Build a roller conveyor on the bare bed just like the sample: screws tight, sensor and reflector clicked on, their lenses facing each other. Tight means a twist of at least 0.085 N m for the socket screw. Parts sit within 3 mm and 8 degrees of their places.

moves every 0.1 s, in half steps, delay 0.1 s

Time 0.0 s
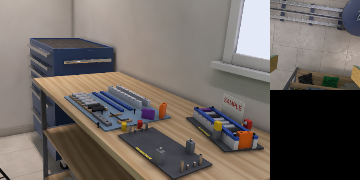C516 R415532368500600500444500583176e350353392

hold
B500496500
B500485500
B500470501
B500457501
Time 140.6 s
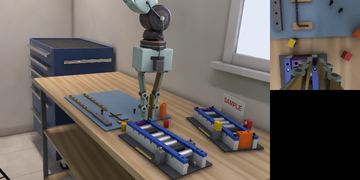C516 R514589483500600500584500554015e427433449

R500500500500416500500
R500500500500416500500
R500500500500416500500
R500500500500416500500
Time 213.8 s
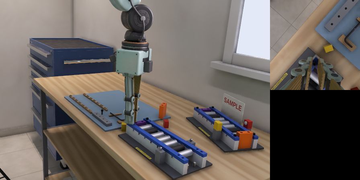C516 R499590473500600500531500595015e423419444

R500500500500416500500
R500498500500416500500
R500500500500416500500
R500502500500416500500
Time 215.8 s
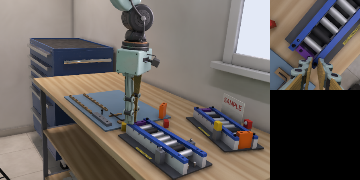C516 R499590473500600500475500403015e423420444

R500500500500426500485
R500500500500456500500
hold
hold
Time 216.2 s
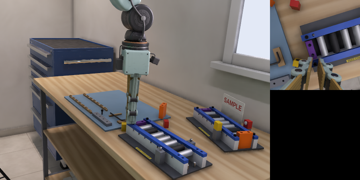C516 R499590473500600500517500401013e423420445

hold
hold
R500500500500510500500
R500500500500542500500
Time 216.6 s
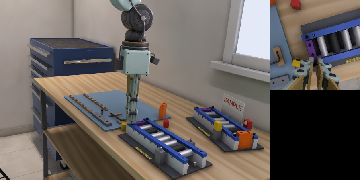C516 R499590473500600499517499401008e423420445

R500500500500570500500
R500500500500582500500
R500500502500582500500
R500500502500582498500
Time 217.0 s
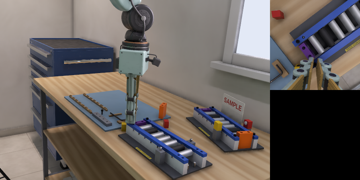C516 R499590473500600500467499406008e423420444

R500500502500584498500
R500500502500584500500
R501500502501582502500
R501500502502582500500
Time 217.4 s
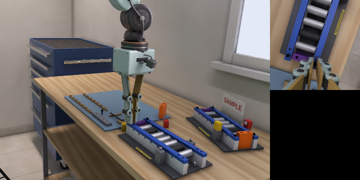C516 R499590473500600499418499443008e423420444

R501500502500584498500
R501500502500584498500
R501500502500582500500
R501500502502582500500
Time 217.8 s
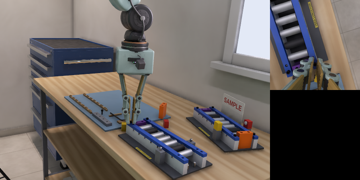C516 R499590473500600499400500493008e423419445

R501500502502582500500
R501500502502582500500
R501500502500584500500
R501500502500584500500
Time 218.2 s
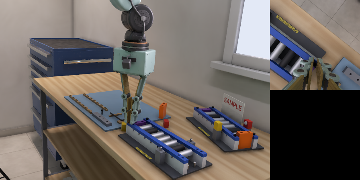C516 R499590473500600500419500558008e423420444

R501500502500582498500
R501500502500582498500
R503500503500582500500
R503500503502584500500
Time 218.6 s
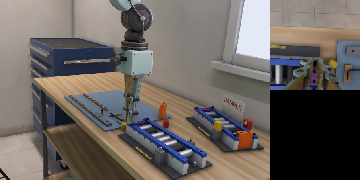C516 R499590473500600499467501594008e423420445

R502500500502584499500
R502500500501582496500
R504500501500582500500
R503500503500582502500
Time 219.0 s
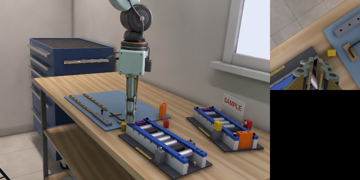C516 R499590473501600500528500596008e423420444

R502500500502584500500
R502500500501584496500
R502500500500582498500
R502500500500582500500
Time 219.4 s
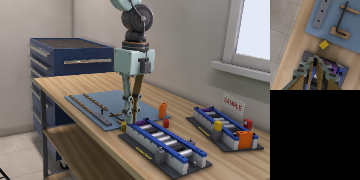C516 R499590473501600500578499562008e423419444

R502500500500584500500
R502500500500584498500
R502500500500582500500
R502500500500582500500
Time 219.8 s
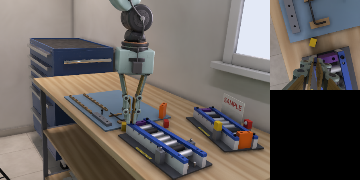C516 R499590473500600500600500505008e423420444

R502500500500582500500
R502500500500584498500
R502500500500584498500
R502500500500582500500
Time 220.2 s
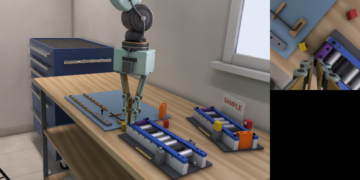C516 R499590473500600500584500446008e423420444

R502500500500570500500
R502500500500546500500
R500500500500522498510
R500500500500508498507
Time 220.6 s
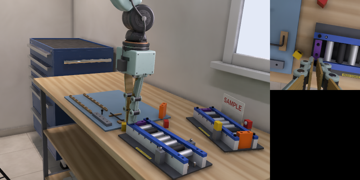C516 R499590473499600500554500416008e423420444

hold
hold
hold
R500500500
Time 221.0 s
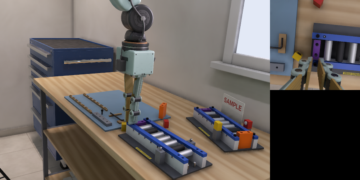C516 R499590473500600500552500415015e423420444

hold
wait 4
R500500500500466500500
R500500500500430500500
R500500500500416500500
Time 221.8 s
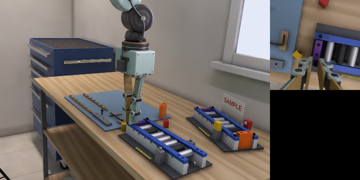C516 R499590473500600500566500425015e423420444

R500500500500416500500
R500500500500416500500
R500500500500416500500
R500500500500416500500
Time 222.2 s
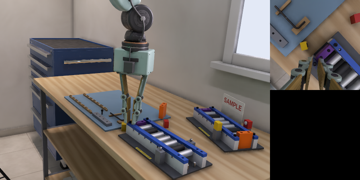C516 R499590473500600500599500485015e423420444

R500500500500416500500
R500500500500416500500
R500500500500416500500
R500500500500416500500
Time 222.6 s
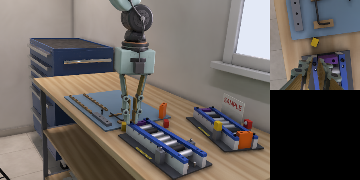C516 R499590473500600500589500546015e423420444

R500500500500416500500
R500500500500416500500
R500500500500416500500
R500500500500416500500
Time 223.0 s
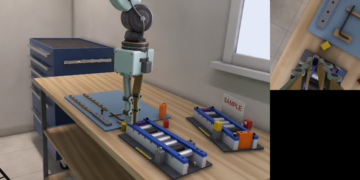C516 R499590473500600500552500585015e423420444

R500500500500416500500
R500500500500416500500
R500500500500434500485
R500500500500468500500
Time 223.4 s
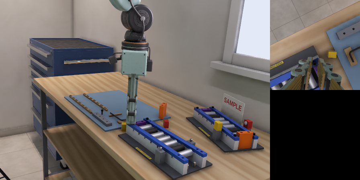C516 R499590473500600500489500599015e423420444

hold
hold
hold
hold
R500500500500518500500
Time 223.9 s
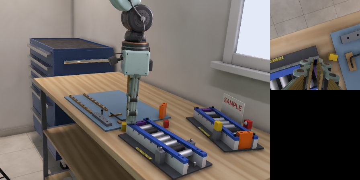C516 R499590473500600500486500599008e423420444

R500500500500550500500
R500500502500574500500
R500500502500582500500
R500500502500582500500
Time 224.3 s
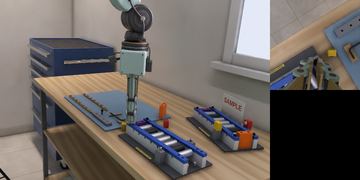C516 R499590473500600500517500598008e423420444

R500500502502582500500
R500500502502582500500
R500500502500582500500
R501500502500582500500
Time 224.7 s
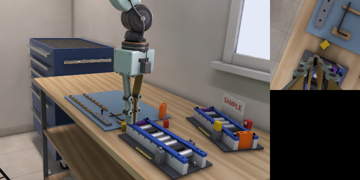C516 R499590473500600500576500565008e423420444

R501500502500582500500
R501500502502582500500
R501500502502582499500
R501500502502582499500
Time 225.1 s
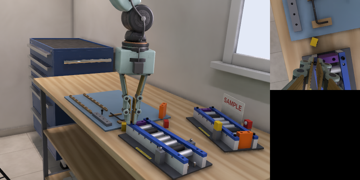C516 R499590473500600499599501510008e423420444

R501500502500582498500
R501500502500584500500
R501500502500582500500
R502500500502582499500
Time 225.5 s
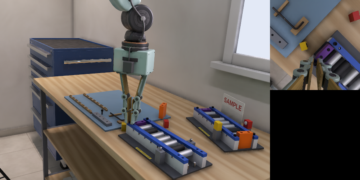C516 R499590473500600499587500451008e423420445

R500500500500578498500
R500500500500556500500
R500500500500532502510
R500500500500514500507
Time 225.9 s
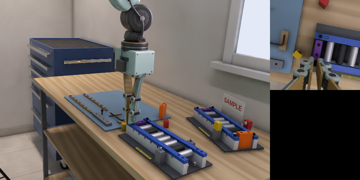C516 R499590473501600500557500418008e423419444

hold
R500500500500500500500
hold
hold
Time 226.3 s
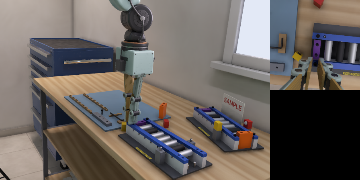C516 R499590473500600500552500415015e423420444

hold
R500482500
R500464502500496500500
R500458508500486500500
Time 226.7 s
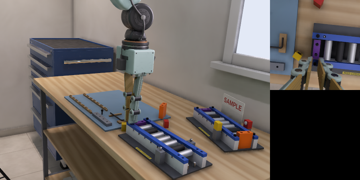C516 R499586473500600500553500415015e422417444

R502470519500472500507
R502488533500448502500
R504500544500426502500
R504508550500416500500
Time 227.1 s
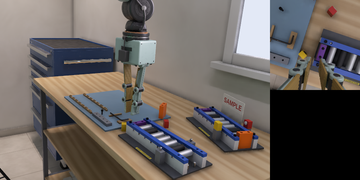C516 R499582478500600500575500433022e420415446

R504508552500412500500
R503504554500410500500
R503506554500410498500
R502508552502410500500
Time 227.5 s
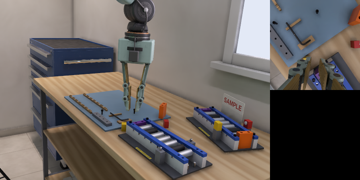C516 R500584490500600499600500501022e420421454

R504504552502410500500
R505506555502410499500
R501508554502412499500
R504506552502412499500
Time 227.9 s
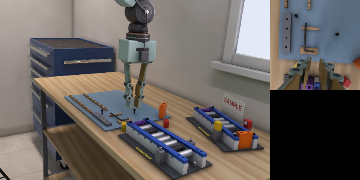C516 R501585500500600499583501556022e419425459

R503508554502410500500
R503506554500410500500
R504506552500410498500
R503508554502410499500
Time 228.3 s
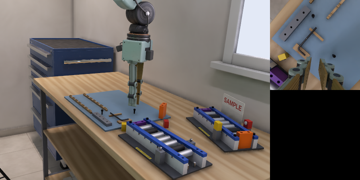C516 R501587513499600499523501597022e418433467

R504506552502412499500
R505508548502420500500
R502510542502434500500
R503514530502452499500
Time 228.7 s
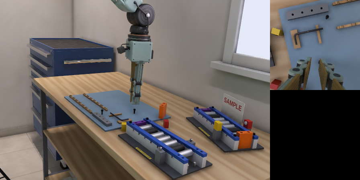C516 R502588522499600499470501595022e418438471

R501522515502472499500
R501522506502488499500
hold
R500502500
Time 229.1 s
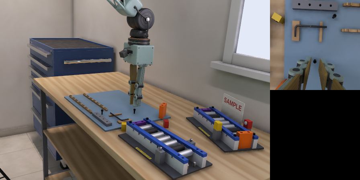C516 R502592525500600500452500588022e418443474

hold
hold
R500512500
R500526500
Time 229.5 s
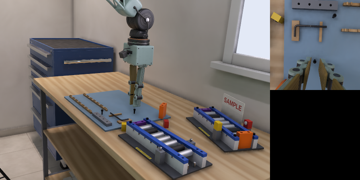C516 R502592525500600500453500588022e418443474

R502532500
R500524500
R500512500
hold
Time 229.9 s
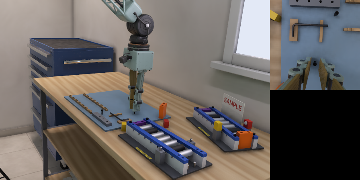C516 R502597525500600500453500588022e419447474

hold
R500498500500500500478
hold
hold
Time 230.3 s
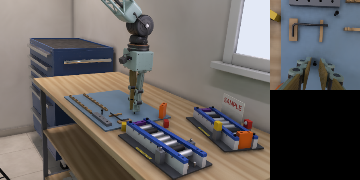C516 R502597525500600500453500588021e419447474

hold
hold
hold
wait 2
R500482498
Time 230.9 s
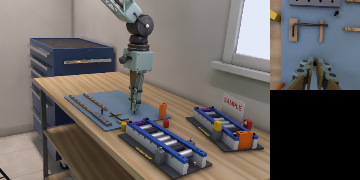C516 R502597525500600500453500588009e419447474

R501462496500496500500
R509452482500486500500
R517462463500474500500
R534476436500454502500
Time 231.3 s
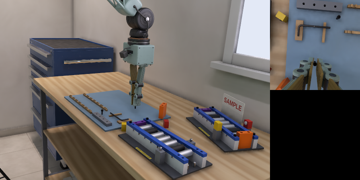C516 R503590523501600500447500585009e418441473

R543484416500438502500
R548492405500430502500
R548492403500430500500
R548488405499430498500
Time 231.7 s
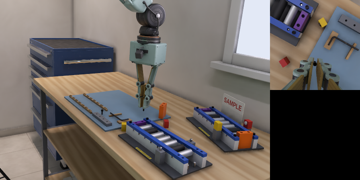C516 R512587505500600501415499552009e423439462

R548490405498430500500
R548490405498430500500
R548490405498428500500
R548490405499428498500
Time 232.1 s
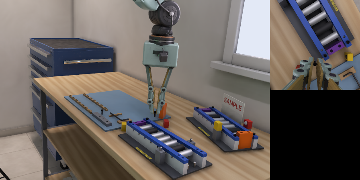C516 R524584483499600501400499496009e430439447

R548492405499430498500
R548492405499430498500
R548490405498430500500
R548490405498430500500
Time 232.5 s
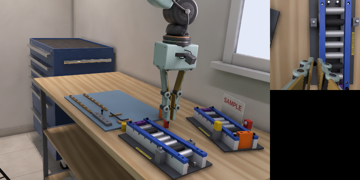C516 R533583465500600501412500452009e433440437

R548492405499430498500
R548490405499430498500
R548490405499430498500
R547492407500430500500
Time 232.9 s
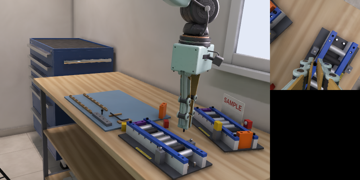C516 R543580445500600500448500415009e438445425

R541504415500438500500
R536514430499448498500
R523524456499466498500
R512526478499484498500
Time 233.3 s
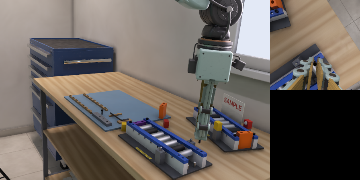C516 R551582427499600501490501401009e443456412

R503520495
hold
hold
hold
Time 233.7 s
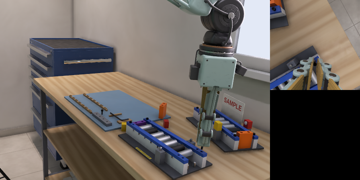C516 R552584427500600500492500400009e443457412

R500502500
R500504500
R500508498
R500512498
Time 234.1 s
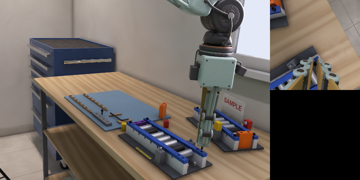C516 R552585427500600500491500400009e443458412

R500512500
R500510502
R500510502
R500510500500498500500
